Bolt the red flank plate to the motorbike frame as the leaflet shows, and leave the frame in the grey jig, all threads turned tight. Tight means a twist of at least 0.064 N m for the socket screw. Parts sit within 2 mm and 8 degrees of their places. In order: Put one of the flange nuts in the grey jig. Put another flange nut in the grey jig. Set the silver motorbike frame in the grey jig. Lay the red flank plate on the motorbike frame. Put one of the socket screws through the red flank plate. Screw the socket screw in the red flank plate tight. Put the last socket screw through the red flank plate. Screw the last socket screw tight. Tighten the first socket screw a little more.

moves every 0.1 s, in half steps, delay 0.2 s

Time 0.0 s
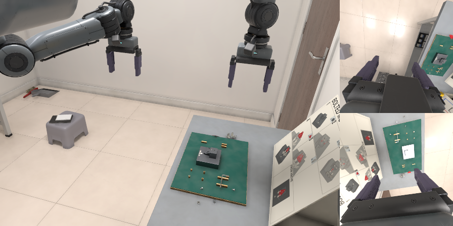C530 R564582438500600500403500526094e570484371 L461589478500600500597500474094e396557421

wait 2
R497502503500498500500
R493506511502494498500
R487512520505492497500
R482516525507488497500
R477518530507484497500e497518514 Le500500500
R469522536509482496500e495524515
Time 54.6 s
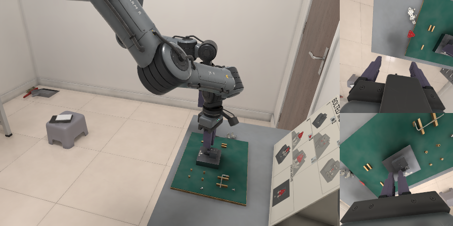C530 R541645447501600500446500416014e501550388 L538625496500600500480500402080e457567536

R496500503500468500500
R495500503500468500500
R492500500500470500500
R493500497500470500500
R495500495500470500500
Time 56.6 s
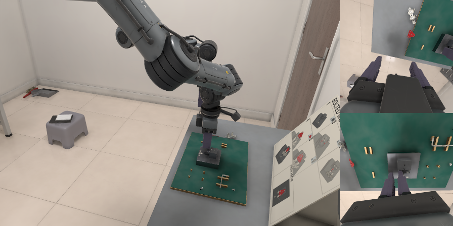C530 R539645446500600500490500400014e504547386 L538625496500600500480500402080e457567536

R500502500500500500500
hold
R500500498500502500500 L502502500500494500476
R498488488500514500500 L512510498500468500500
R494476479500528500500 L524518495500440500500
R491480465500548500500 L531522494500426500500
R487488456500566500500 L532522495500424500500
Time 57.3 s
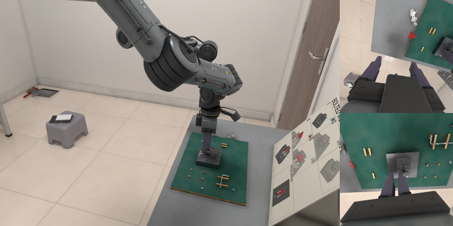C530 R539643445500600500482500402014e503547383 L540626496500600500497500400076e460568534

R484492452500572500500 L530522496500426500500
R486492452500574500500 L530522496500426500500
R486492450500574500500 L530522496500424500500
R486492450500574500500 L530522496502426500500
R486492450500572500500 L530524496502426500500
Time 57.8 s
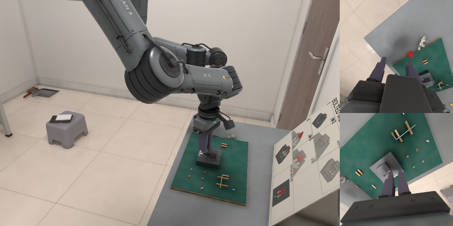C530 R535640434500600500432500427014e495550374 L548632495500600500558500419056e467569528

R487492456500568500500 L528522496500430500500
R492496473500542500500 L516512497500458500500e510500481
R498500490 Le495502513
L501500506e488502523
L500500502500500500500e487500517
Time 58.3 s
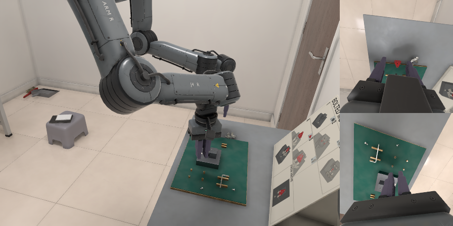C530 R532638421501600500402501479014e484552366 L555637493499600500595500468056e474569519

Le488500513
hold
Le492500510
hold
hold
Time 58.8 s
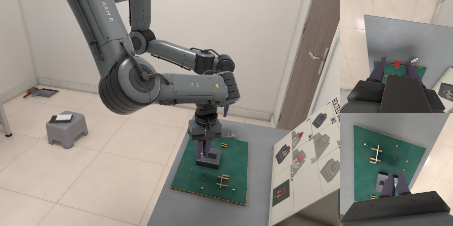C530 R532638422501600500402501479014e484552366 L555637494500600500595501469056e472570524

Le498500509
hold
hold
Le509500504
hold
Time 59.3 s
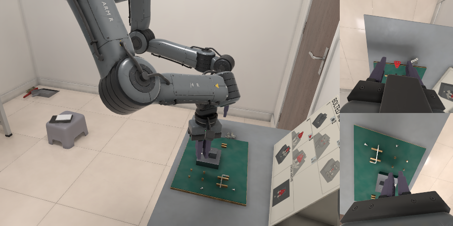C530 R532638422501600500402501479014e484552366 L555637494500600501595500468056e471570526

Le518500507
Le522500506
Le522500506
R500498498500504500506 L502500500496496501500e520500500
R494496481500530500500 L511510494480470504500e506502470
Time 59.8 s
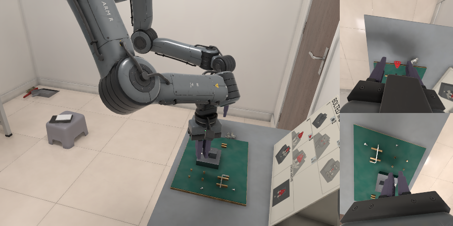C530 R532638422501600500402501479014e484552366 L555637494500600500595500469056e476569528

R488494462500558500500 L524518487462442506500
R484492450500570502500 L528522480454428503500
R484492450500574502500 L531522483453426498500
R486492450500574500500e469492470 L532522489453440491500e488494451
R486492452500572500500e483478457 L529524490456456487500e499496478
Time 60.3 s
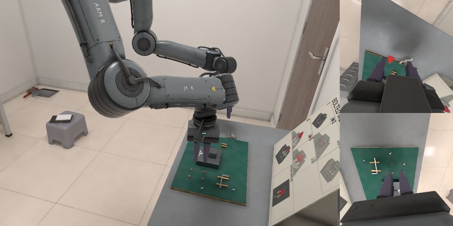C530 R530636415500600500401500515020e479553363 L559641491501597476600500505056e475569517

R488492449500574500500e481478459 L526526488456474485500e516502509
R488490449500574500500e482478461 L520526490456492483500e534504526
R484492454500572500500e478480464 L515522495459498482500e543502532
R486492452500574500500 L513520493464500483500
R486492452500574500500 L509514496475500487500
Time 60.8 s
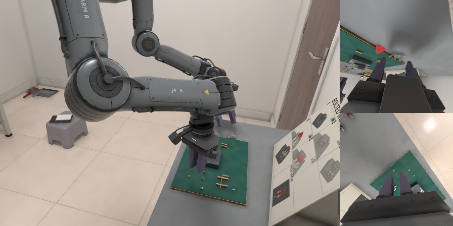C530 R526634401500600500435500576020e472549353 L566648488524577441592501539056e478569513

R486492452500572500500e475478470 L504506499486500493500
R486490450500572500500e479474466 L502502500
R486490452500570500500e474482475
R490496469500546500500 L500502500
L498502500500500500500
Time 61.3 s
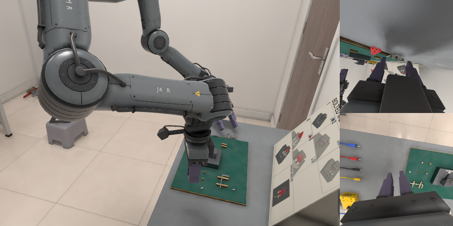C530 R522631386500600499506500600020e463543343 L568651487531561427592500540056e486569519

hold
hold
L504508491498500500482
L507516484
L509516486
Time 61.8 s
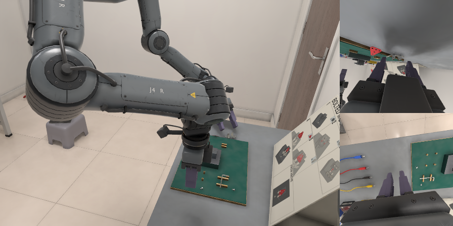C530 R521631384500600500520500598020e462543343 L568651487531561427592500540056e487569519

L506514489
L504510491500498502500
L503506493
L501504496500500500500
hold
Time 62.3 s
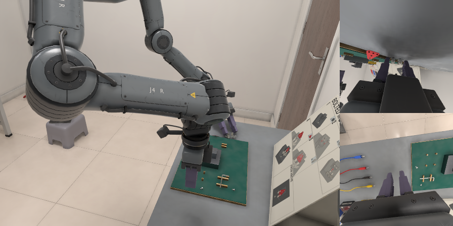C530 R521631384500600499520500598020e462543343 L570655483531561427592501540038e490568520

hold
L500500500500500500462
L500500500
hold
hold
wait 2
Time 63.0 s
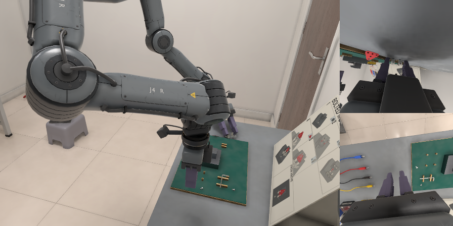C530 R521631384500600499520500598020e462543343 L570655483531560427592501540038e490568520

hold
hold
L498492502
L498486502504504501500
L500484498528528506500
L502482498552554514500
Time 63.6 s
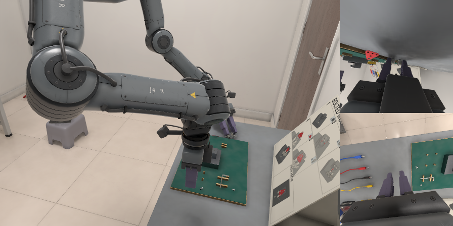C530 R521631384500600499520500598020e462543343 L570654483531561427592501540029e490568519

L504478501566566511500
L498478509570570504500
L488482513571570496500
L487484517569566488500
L485488517566546482500
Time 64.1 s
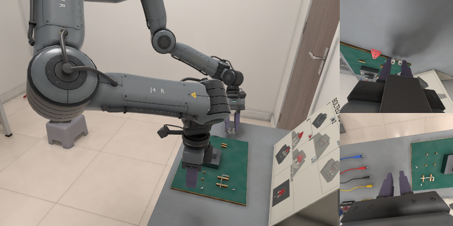C530 R521631384500600499520500598020e462543343 L570649484498590457600500494029e495567520

L484494513563524477500e500498561
L482506510556510476500e519490553
L481514508552504475500
L486518513552502475500
L487520515550500477500
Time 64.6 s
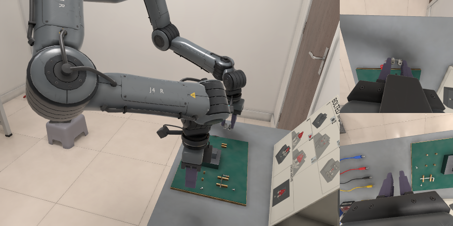C530 R521631384500600499520500598020e462543343 L565648488509597522591501459029e501565535

L488516511541500481500
L493508506526500488500
L497502505513500495500
hold
hold
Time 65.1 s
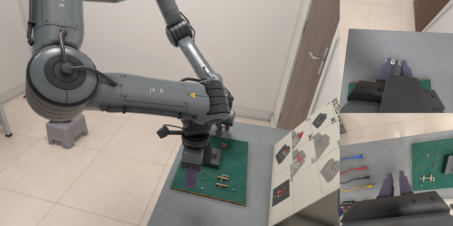C530 R521631384500600499520501598020e462543343 L563652491524580554591500459029e511561529

hold
hold
L500508498504500497500
L500514498505500495500
L502512498504500497500
L500510500
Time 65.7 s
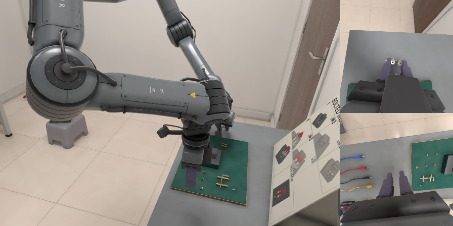C530 R521631384500600500520500598020e462543343 L563652491525578557591500459029e512561527

hold
hold
hold
L500502500500500500511
hold
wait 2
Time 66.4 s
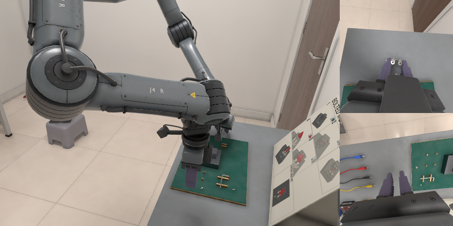C530 R521631384500600500520500598020e462543343 L563654491527577558591500459029e512561524

hold
hold
hold
hold
hold
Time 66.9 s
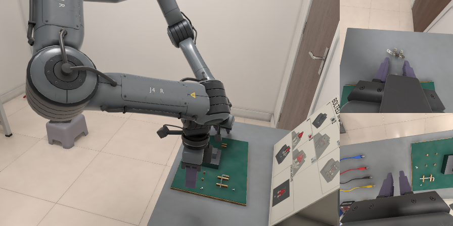C530 R521631384500600500520500598020e462543343 L563655491526577558591500459040e512561524

hold
hold
hold
hold
hold
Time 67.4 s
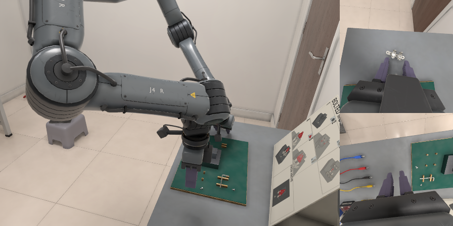C530 R521631384500600499520500598020e462543343 L563655491526577558591500459040e512561524

hold
L500498500498500502516
L498490498487502507500
L498484498474506514500
L499490504459508521500
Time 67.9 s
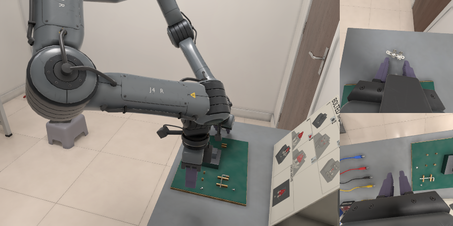C530 R521631384500600499520500598020e462543343 L563654490525579556591500459040e512561524

L503496505448510527500e436518558
L504498507445510530500
L504498509447510529500e442520494
L499500506460508523500
L499498504478504513500
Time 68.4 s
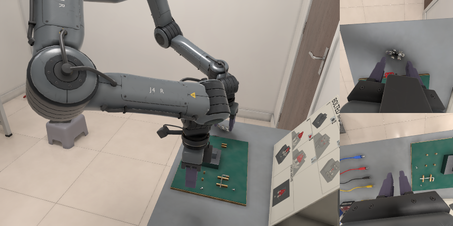C530 R521631384500600500520500598020e462543343 L563652492508598516587501451056e498565538

L500500500489502506500
L500500500
hold
hold
L500512500500498500483
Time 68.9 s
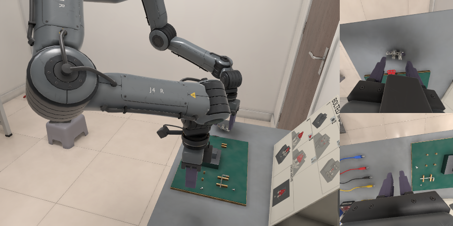C530 R521631384500600499520500598020e462543343 L563651492499600500585500448056e494567534

L500524500
L500524500
L500518498
L500516500
L500512500
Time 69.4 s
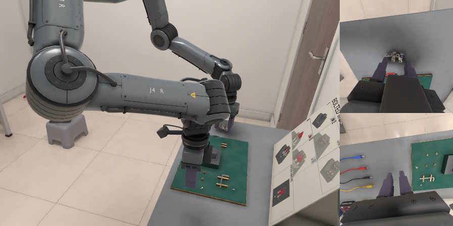C530 R521631384500600499520500598020e462543343 L563656492499600500586500448041e495567534

L500506500
hold
hold
L500500500502500500461
L500500500
hold
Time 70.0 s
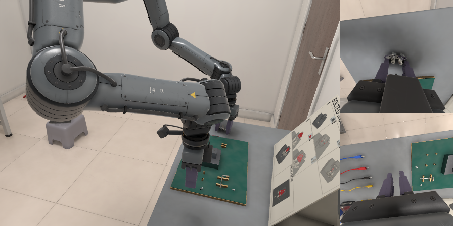C530 R521631384500600499520500598020e462543343 L563658492499600500586500448039e496566534

hold
hold
hold
hold
hold
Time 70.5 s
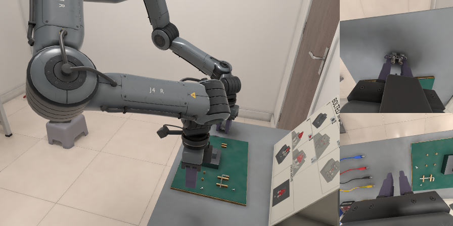C530 R521631384500600499520500598020e462543343 L563658492499600500586501448029e496566534

L499476496500508500500
L496454493502520502500
L495452487505544503500
L494460479509566502500e524494497
L495464475511574502500e532490497
L493466475511574502500e529492494
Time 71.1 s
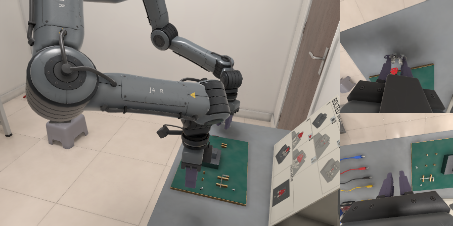C530 R521631384500600500520500598020e462543343 L562649490499600503570503429029e495567534

L492468473510574500500
L495468475510576498500
L496466472510576498500
L496466470509574496500
L495466468507574494500
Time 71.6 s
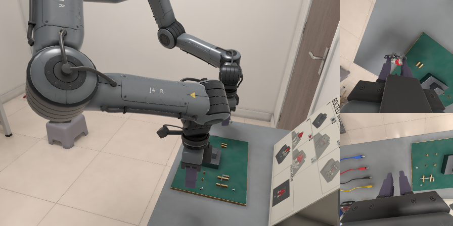C530 R521631384500600500520500598020e462543343 L560640483506599512506511401029e503564534

L494468471507574494500
L496468470507574493500e537480523
L497468468504574491500
L497466468502574491500
L495466466500574492500
